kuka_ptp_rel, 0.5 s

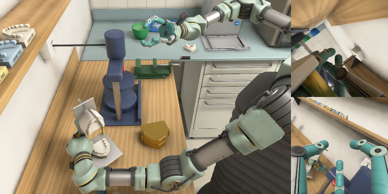R joints 97 16 -104 91 -100 -30 -59, 532 200 1284, 10 98 20, 99 -10 1, 52, tips 0 -34 146, 29 16 147, -29 17 146. L joints 30 29 37 53 -113 82 -21, 631 512 977, 91 -41 -1, 41 91 2, 27, tips 0 -34 130, 11 -13 153, -11 -9 155. Torso joints 431. Camera -3 766 1677, 52 -54 -66, -72 -69 -1

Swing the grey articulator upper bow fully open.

R: PTP_REL {A1 0.01, A2 0.06, A3 0.00, A4 0.05, A5 -0.03, A6 0.00, A7 0.02}
L: PTP_REL {A1 -1.17, A2 2.00, A3 -4.31, A4 1.68, A5 -7.17, A6 -0.62, A7 4.68}
L: GRIP(37.0)
L: SET_index({index_x 1.7, index_y 0.8, index_z 1.8})
L: SET_middle({middle_x -6.9, middle_y 0.2, middle_z 1.8})
